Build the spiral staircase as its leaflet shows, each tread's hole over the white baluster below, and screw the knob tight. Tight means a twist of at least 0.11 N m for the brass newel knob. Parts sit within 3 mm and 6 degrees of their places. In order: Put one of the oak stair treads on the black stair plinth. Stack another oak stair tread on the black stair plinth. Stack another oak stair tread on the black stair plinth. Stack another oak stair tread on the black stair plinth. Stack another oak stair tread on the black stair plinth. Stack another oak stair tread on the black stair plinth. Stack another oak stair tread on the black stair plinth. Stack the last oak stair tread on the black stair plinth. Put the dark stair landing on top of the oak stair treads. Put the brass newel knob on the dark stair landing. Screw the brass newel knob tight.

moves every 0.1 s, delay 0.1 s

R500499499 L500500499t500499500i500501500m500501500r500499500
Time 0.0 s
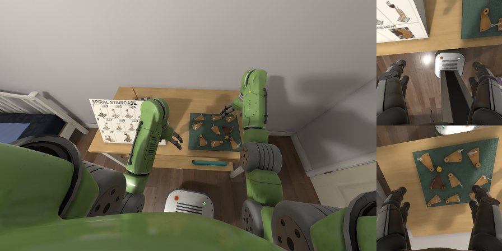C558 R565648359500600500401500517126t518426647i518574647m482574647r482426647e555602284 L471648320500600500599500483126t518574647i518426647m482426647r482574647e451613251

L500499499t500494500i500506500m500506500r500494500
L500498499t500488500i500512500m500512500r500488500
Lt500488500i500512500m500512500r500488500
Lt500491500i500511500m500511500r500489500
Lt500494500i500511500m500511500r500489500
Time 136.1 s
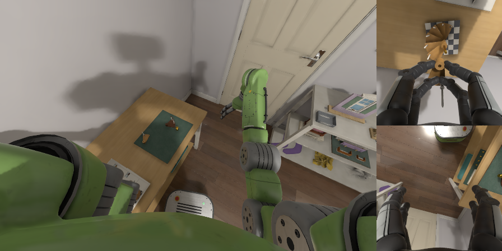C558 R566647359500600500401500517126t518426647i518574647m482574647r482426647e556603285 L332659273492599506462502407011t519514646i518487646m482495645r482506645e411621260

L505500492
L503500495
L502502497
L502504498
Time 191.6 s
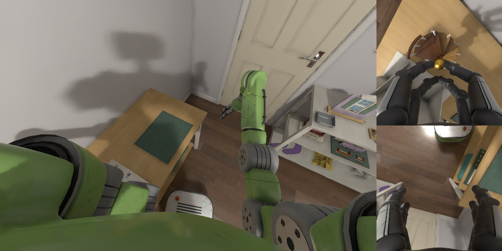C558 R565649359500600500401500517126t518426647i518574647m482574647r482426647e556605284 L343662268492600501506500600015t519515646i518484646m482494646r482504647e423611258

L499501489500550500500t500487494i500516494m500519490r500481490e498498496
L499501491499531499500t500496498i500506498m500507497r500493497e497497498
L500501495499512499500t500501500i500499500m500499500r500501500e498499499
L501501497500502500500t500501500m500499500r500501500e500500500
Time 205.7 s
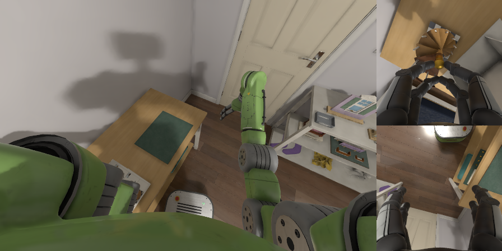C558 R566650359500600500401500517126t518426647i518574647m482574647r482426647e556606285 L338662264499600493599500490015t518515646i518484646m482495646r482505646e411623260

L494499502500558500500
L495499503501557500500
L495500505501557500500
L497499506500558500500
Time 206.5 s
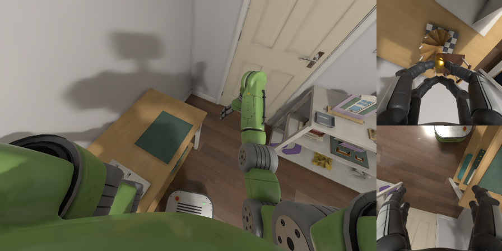C558 R566650359500600500401500517126t518426647i518574647m482574647r482426647e556606285 L334662270493600501475499403015t518515646i518484646m482495646r482505646e412619259

L505500506501557500500
L507500505501558500500
L508499503500558500500
L509500502500557500500
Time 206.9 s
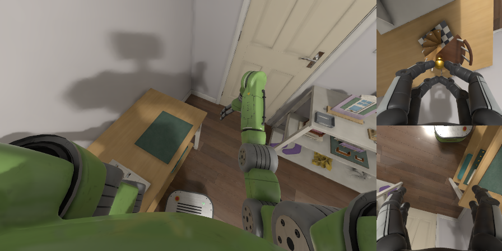C558 R566650359500600500401500517126t518426647i518574647m482574647r482426647e556606285 L336662273497600506410500456015t518515646i518484646m482495646r482505646e413616259

L509500500500557500500
L510499498500557500500
L510499497500558500500
L509500495500558500500
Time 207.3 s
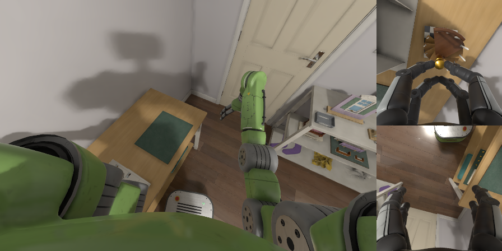C558 R566650359500600500401500517126t518426647i518574647m482574647r482426647e556606285 L340662273502600506408500539015t518515646i518484645m482495646r482505646e414611259

L508500494500557499500
L506499492500557499500
L505500491500557500500
L503500491500558500500
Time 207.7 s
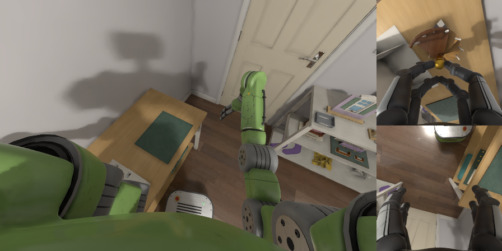C558 R566650359500600500401500517126t518426647i518574647m482574647r482426647e556606285 L343662270506600502469500595015t518516646i518484645m482495646r482505646e415606259

L502500490500558500500e500495500
Re500501501 L500500491500557500500e500498500
L498500491500555500500t500487495i501518493m500520490r500480490e499499500
L499500494500537500500t500495499i500507498m500508497r500492497e499499500
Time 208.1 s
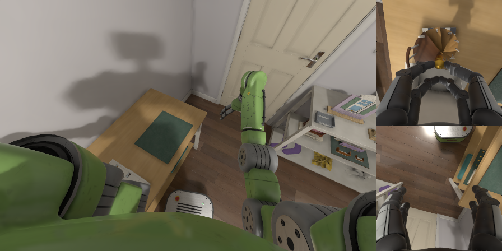C558 R565650359500600500401500517126t518426647i518574647m482574647r482426647e556606285 L342662266506600497550500586015t519515646i518484645m482495646r482505646e415604259

L500500497500515500500t500501500i500499500m500499500r500501500e499500500
Lt500501500i500499500
Lt500502499i500499499m500498499r500502499
Lt500502500i500498500
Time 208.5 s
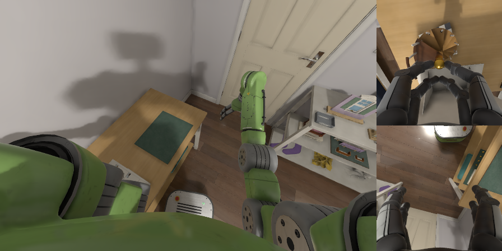C558 R565650359500600500401500517126t518426647i518574647m482574647r482426647e556606285 L342662266505600496562500579019t519517646i518482646m482493647r482507647e415604259

Lt500505500i500495500m500494500r500506500
Lt500506500i500493500m500488500r500511500
Li500495501m500488501r500512501
L502498500500493500500t500501500i500499500r500509500
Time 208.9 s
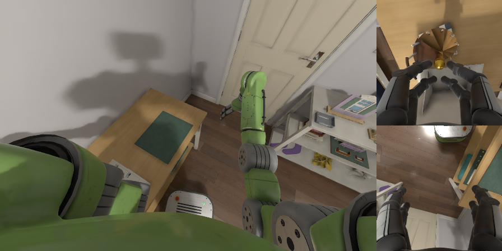C558 R566650359500600500401500517126t518426647i518574647m482574647r482426647e556606285 L342663266506600496561500579031t519523646i518476646m482484646r482516646e415604259

L503498502500471500500t500498501i500502501
L503498505500452500500t500497501i500503501m500498500
Re500496500 L502499507500444500500
L501499507500443500500i500502500
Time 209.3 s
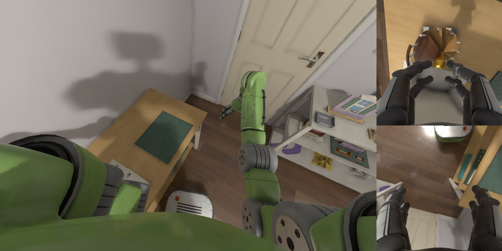C558 R565650359500600500401500517126t518426647i518574647m482574647r482426647e556606285 L343662268507600499506500600027t519521647i518478647m482480647r482520646e414607259

L499499507500442500500
L498499506500442500500
L497499505500443500500
L495499504500443501500
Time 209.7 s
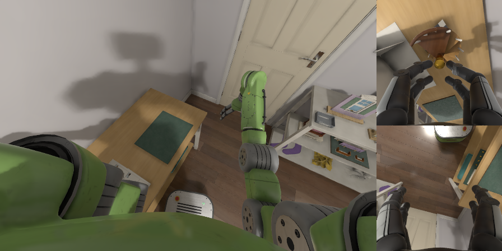C558 R566650359500600500401500517126t518426647i518574647m482574647r482426647e556605285 L342662272505600505428501570025t519521647i518479647m482479647r482521646e414612259

L494499503500442501500
L493500501500442500500
L493499499501442500500
L493499498501443500500
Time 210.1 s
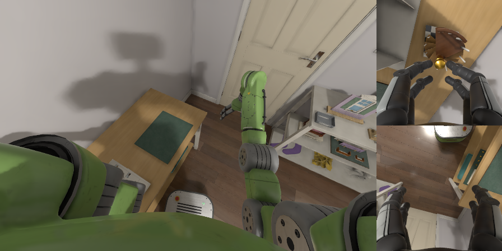C558 R565650359500600500401500517126t518426647i518574647m482574647r482426647e556605285 L338662273500600507400500491025t519521647i518479647m482479647r482521646e413618259

L493499496500443500500
L494499495500443500500
L495499493500442500500
L497500492500442500500
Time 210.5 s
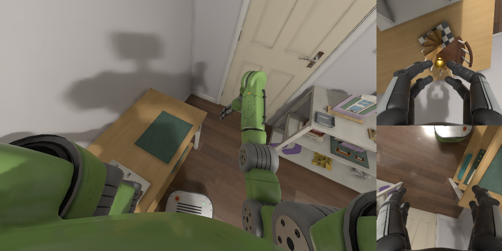C558 R566650359500600500401500517126t518426647i518574647m482574647r482426647e556605285 L335662271495600504442500419025t519521647i518479647m482479647r482521646e411623259

L498499491500442500500
L499499491500443500500
L501499491500442500500
L503499491500442500500
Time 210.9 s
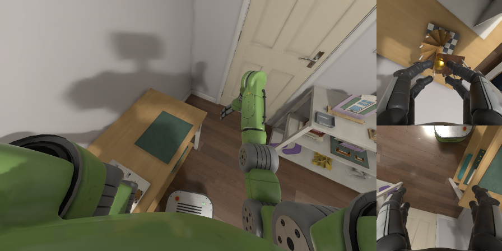C558 R566650359500600500401500517126t518426647i518574647m482574647r482426647e556605285 L334662268494600499523500403025t519521647i518479647m482479647r482521646e410626260

L505499492500442500500
L506499493500443500500
L507499494500443500500
L508500495500443500500
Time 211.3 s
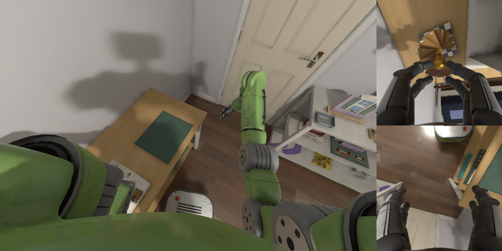C558 R566650359500600500401500517126t518426647i518574647m482574647r482426647e556605285 L337662265497600494589500455025t519521647i518479647m482479647r482521646e410627260

L509500497500443500500
L509499499500443500500
L509499501500443500500
L508499501500450500500t500496500i500504500m500504500r500497500
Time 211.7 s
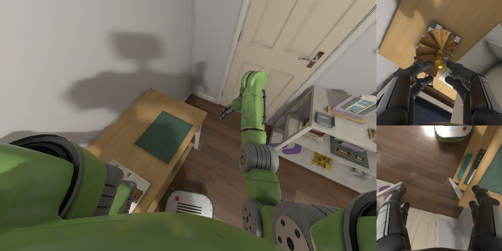C558 R566650359500600500401500517126t518426647i518574647m482574647r482426647e556605285 L340662265502600493593500538025t519521647i518479647m482479647r482521646e411625260

L505499500500471500500t500494500i500505500m500505500r500495500
Li500505500m500505500
L500499499500499500500t500494500i500501500m500505500r500495500
Lt500500499m500505500r500495500
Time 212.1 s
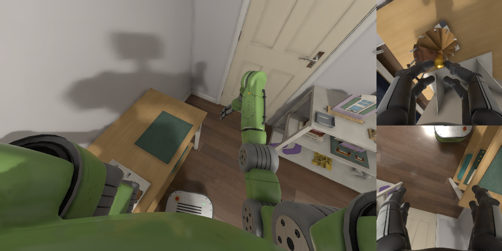C558 R565650359500600500401500517126t518426647i518574647m482574647r482426647e556605285 L341662265504600494580500560018t519516647i518482647m482484647r482516646e411624260

L501500499m500505500r500495500
Lt500500499i500500499m500505500r500495500
Lm500505500r500495500
Lm500505500r500495500
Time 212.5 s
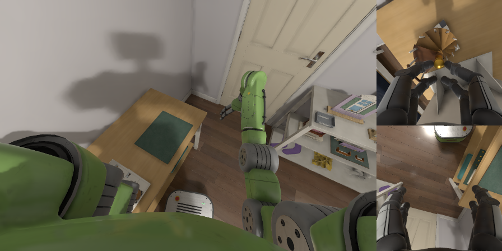C558 R565650359500600500401500517126t518426647i518574647m482574647r482426647e556605285 L341662265504600494580500560020t519517647i518481647m482489647r482511647e411624260

Lm500506500r500495500
Lr500495500
Lt500494498i500508498m500507496r500493497
Lt500488495i500517494m500515491r500485491
Lt500482492i500525489m500523485r500477486
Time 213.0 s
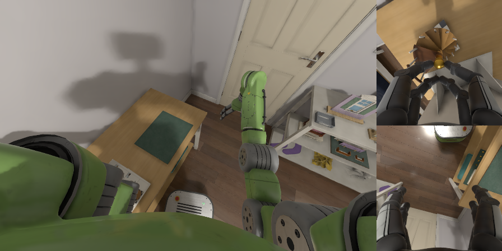C558 R566650359500600500401500517126t518426647i518574647m482574647r482426647e556605285 L341662265504600494580500560017t519516646i518483646m482494646r482506646e411624260

L500499498500507500500m500522487
L497499497500528500500
L494499496500548500500m500522488
L493499498500557500500
